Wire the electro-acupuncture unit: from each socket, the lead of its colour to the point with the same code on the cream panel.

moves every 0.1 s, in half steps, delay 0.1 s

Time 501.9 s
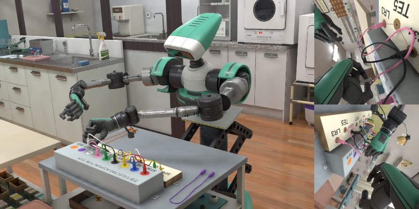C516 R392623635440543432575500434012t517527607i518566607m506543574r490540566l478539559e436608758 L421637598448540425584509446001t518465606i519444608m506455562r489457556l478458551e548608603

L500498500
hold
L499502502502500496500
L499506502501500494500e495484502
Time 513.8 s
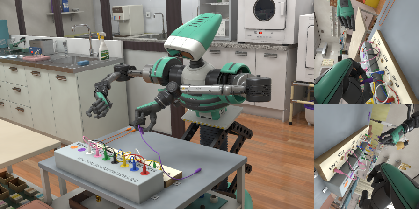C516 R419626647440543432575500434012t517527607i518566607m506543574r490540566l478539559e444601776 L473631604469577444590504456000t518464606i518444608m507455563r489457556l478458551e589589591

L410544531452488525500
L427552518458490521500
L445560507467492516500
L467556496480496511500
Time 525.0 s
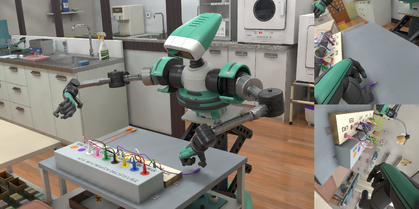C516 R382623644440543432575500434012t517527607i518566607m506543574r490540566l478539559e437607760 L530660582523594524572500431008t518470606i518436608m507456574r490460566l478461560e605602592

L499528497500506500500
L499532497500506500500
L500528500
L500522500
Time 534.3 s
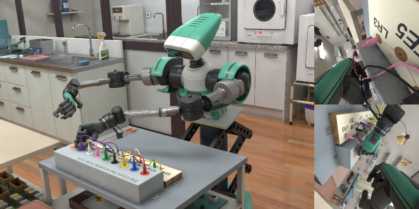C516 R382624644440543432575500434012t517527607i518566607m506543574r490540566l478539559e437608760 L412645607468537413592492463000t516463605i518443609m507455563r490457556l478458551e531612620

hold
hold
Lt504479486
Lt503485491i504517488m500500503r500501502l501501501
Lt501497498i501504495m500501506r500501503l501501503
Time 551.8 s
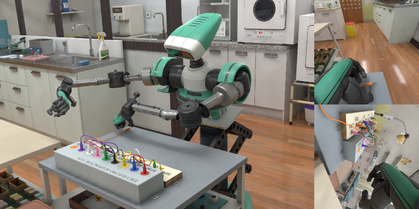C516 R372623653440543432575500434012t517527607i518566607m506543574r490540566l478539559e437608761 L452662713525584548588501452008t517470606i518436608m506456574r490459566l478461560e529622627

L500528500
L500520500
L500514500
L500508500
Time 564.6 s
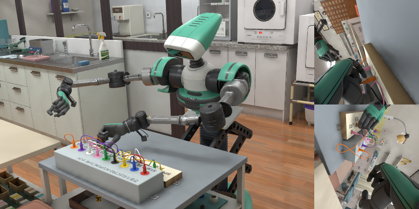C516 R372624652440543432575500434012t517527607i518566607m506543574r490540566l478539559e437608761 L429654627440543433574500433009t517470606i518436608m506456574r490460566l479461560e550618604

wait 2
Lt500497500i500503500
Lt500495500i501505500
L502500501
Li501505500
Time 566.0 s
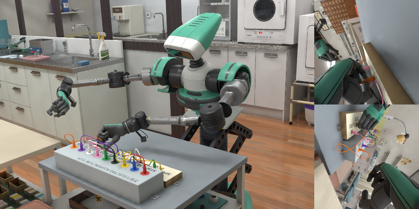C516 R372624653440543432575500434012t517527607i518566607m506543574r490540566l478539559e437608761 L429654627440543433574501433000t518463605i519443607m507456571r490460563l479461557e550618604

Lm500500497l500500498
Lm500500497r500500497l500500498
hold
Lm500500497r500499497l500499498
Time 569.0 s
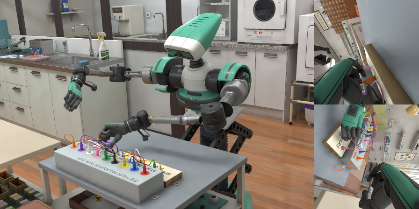C516 R392619657442574466550500414012t517527607i518566607m506543574r490540566l478539559e439601766 L432652628440544433575501434013t517473608i517433608m507457574r490460565l478460557e551617603

R571478513515534461500 L552422481526478481500e520434478
R569478512513534460500 L564424467534472478500i500501500l501500501e530436476
R564480513511534459500 L575430458536468477500e541448476
R561484511508534457500 L586440448538466477500l500501501e555460474
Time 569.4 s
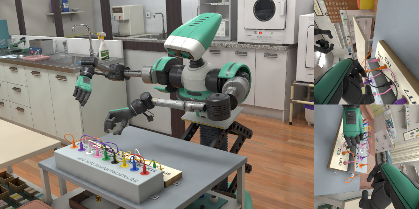C516 R409615661464593491524500403012t517527607i518566607m506543574r490540566l478539559e438598764 L445635624459565435585501448011t517472606i517434608m507457574r490460566l479460559e559602597

R556484511504534456500 L591444441541466481500l500501501e566466474
R549488513503534458500 L596450435542468483500
R539488510501530461500 L597452431541468485500
R528492506500522470500 L600458430540468487500
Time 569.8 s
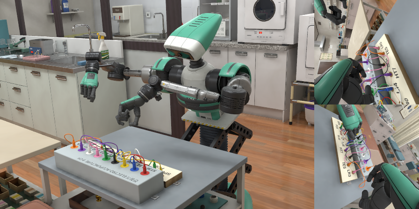C516 R421612664490599499501499400012t517527607i518566607m506543574r490540566l478539559e438598764 L463626613480583448594502467011t517472606i517434608m507457574r490460566l478461560e570598592

R518494503500516480500 L601462428542468490500
R507498503500508491500e504492506 L599466427544468493500e591494496
L596470428545466496500
R500498500 L589472432545466498500
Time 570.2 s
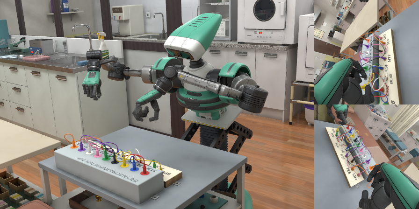C516 R425611665506600499489500401012t517527607i518566607m506543574r490540566l478539559e438597765 L485618599496596473599501489011t517472606i517434608m507457574r490460566l478461560e589597590

L578480440542470499500
L556486457530476500500
L533492473520484500500
L514496489
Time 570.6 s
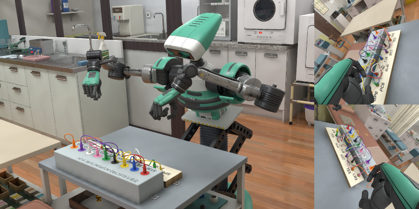C516 R426611665506600499489500401012t517527607i518566607m506543574r490540566l478539559e438596765 L501614588499600502599501511011t517472606i517434608m507457574r490460566l478461560e604598592

L503498497503498499500
hold
hold
hold
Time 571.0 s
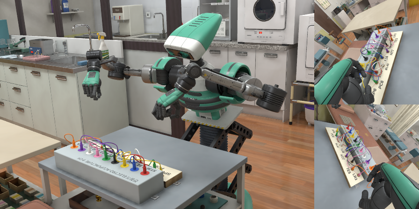C516 R425611665506600499489500401012t517527607i518566607m506543574r490540566l478539559e438596765 L503613586499600506599500515011t517472606i517434608m507457574r490460566l478461560e605598592

hold
hold
hold
hold
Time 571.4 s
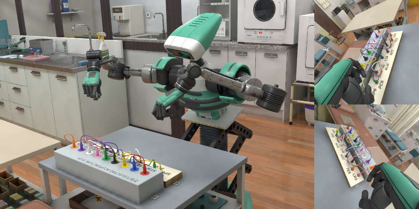C516 R425611665506600499489500401012t517527607i518566607m506543574r490540566l478539559e438596765 L503613586499600506599500515011t517472606i517434608m507457574r490460566l478461560e605598592

hold
hold
hold
hold
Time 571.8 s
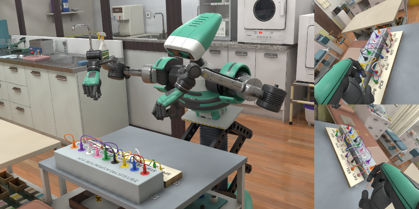C516 R425611665506600499489500401012t517527607i518566607m506543574r490540566l478539559e438596765 L503613586499600506599500515011t517472606i517434608m507457574r490460566l478461560e605598592

done
